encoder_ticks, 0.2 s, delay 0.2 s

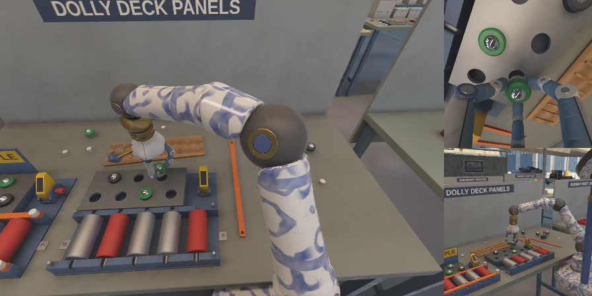R joints -10 32 48 81 -29 76 57, 452 324 935, 9 -3 -100, 99 6 9, 34, tips 0 -24 146, 21 12 146, -22 13 146. Torso joints 388. Base. Camera 23 147 1418, 73 -3 -69, -5 -100 0
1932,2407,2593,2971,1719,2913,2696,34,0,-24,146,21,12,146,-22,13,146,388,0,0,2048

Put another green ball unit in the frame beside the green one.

1952,2421,2612,2992,1707,2891,2706,19,0,-8,139,0,0,135,-2,1,135,388,0,0,2048
